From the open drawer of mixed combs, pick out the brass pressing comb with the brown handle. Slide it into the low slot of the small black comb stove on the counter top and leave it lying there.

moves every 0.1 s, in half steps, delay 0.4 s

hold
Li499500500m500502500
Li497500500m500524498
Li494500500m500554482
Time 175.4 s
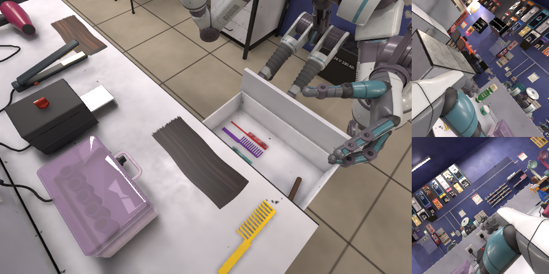C559 R455579447507513401405470489119t521486652i530630654m506630655e504685542 L556583310403519486485496599119t521513652i530370654m506370654e654676360

Li493500499m502566454
Lm503547449
Lm502520464
hold
Lm500502492
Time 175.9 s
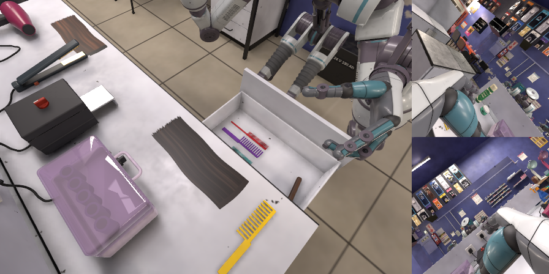C559 R455579447507513401405470489119t521486652i530630654m506630655e504685542 L556583310403519486485496599101t521514652i525371653m505413644e654676360

Li499501500m500500494
L498498501496500498500t500497501i499504500
L497496502491502494500t500493501i500507500
L495494503483504490500t500490501i500507499
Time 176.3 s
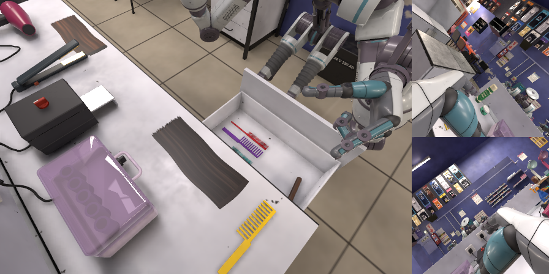C559 R455579447507513401405470489119t521486652i530630654m506630655e504685542 L556583310403519486485496599083t521514652i522374654m508446598e654676360

L495492506475504485500t500489501i500507499
L493492507471504483500t500490500i500507499
L490492507469506483500t500490500i500508500
L488492508468506481500t500489500i500510500
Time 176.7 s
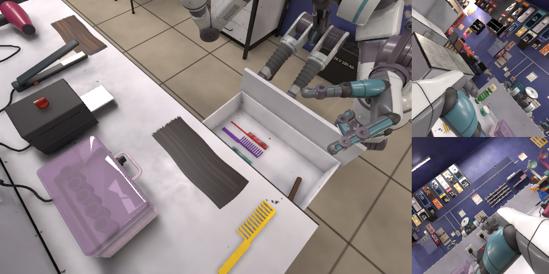C559 R455579447507513401405470489119t521486652i530630654m506630655e504685542 L555582311403521486486502599074t522508653i521383656m508445593e655675359

L488492508468506481500t500489500i500510500
L487494509469508483500t500490500i500511500
L484496509467508484500t500490500i501511500
L481498508467508484500t500490500i501511500e541472489
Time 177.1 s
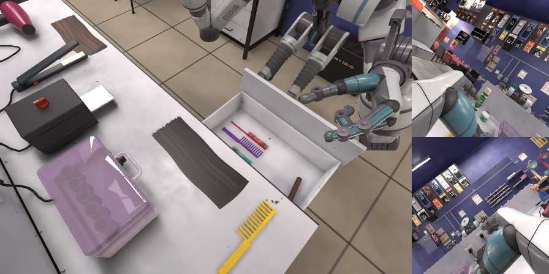C559 R455579447507513401405470489119t521486652i530630654m506630655e504685542 L553581312406530483491525596056t522495653i521393655m508445593e662671356

L480500506467510484500t500491500i500505500e541470489
L480504506467510484500t500491500i500504500e536474492
L476508507468510485500t500494499i501509499m500500499e533476495
L472510505467512487500t500501500i500502500m501500500e533476495
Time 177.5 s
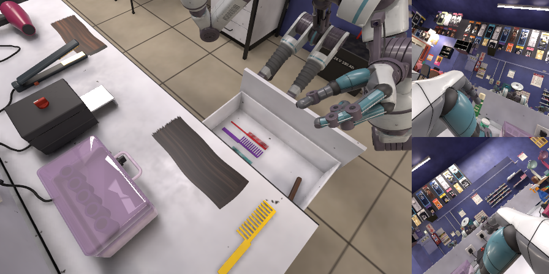C559 R456579447507513401405470489119t521486652i530630654m506630655e504685542 L550580314410538479500548587036t522482653i522406655m508446593e670666353

L469514504467514487500t500499500
L467516505467514487500t500496500i500502500
L465518505467514487500t501485497i502514497m500500497
L462520504468514488500t500498500i500501500m499500500
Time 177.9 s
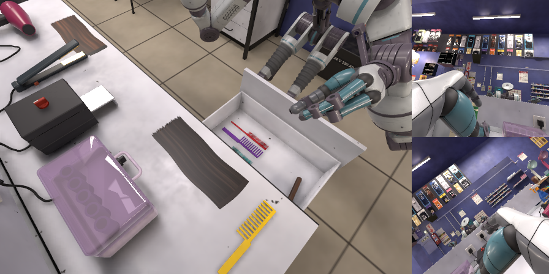C559 R455579447507513401405470489119t521486652i530630654m506630655e504685542 L546582315413543475513568573022t522473653i523415654m508446592e677659351

L462522504468516488500t500503501i499494501
L462526504469516487500
L462528504471518486500m500500501
L462530504470518484500
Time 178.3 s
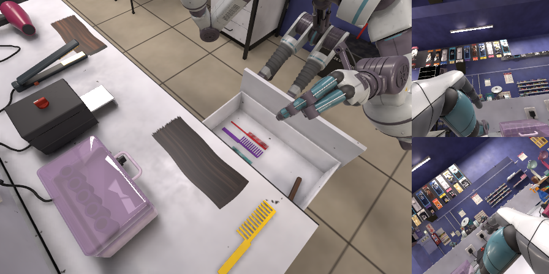C559 R455579447507513401405470489119t521486652i530630654m506630655e504685542 L538585316416546472527581551011t522465652i524422653m509446591e683653349

L462530504470518484500
L464532508471520483500
L468532507473520482500
L474534508474518479500
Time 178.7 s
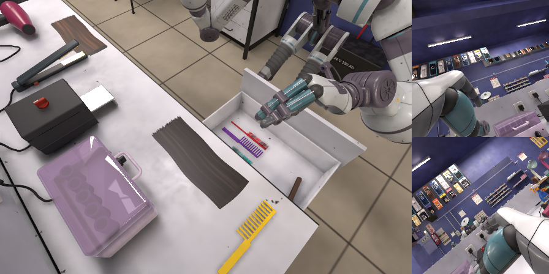C559 R455579447507513401405470489119t521486652i530630654m506630655e504685542 L530591317417548471541587527021t522471654i522413655m508446593e687645344

L479534512474516477500
L486536512476516475500e507416475
L495536513477516474500e505432482
L504538517478514471500e505438487
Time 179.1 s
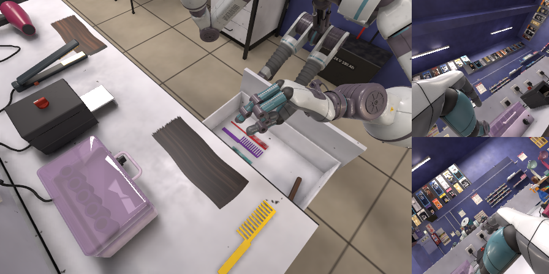C559 R455579447507513401405470489119t521486652i530630654m506630655e504685542 L523599318420552471554584502021t522471654i522413655m508446593e689630338

L514538520478512469500
L524536520480512468500
L532534522485512467500
L538532520486510466500
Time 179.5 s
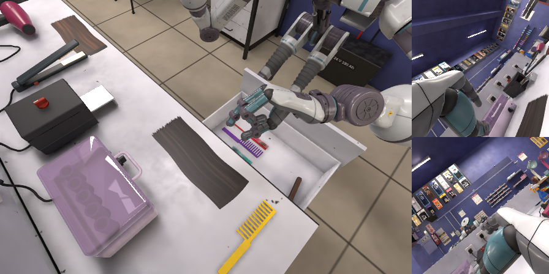C559 R455579447507513401405470489119t521486652i530630654m506630655e504685542 L521607321427560468567572480021t522471654i522413655m508446593e690614333

L543532517485508464500
L549534515487508463500
L554534511490508464500
L559536508491506462500
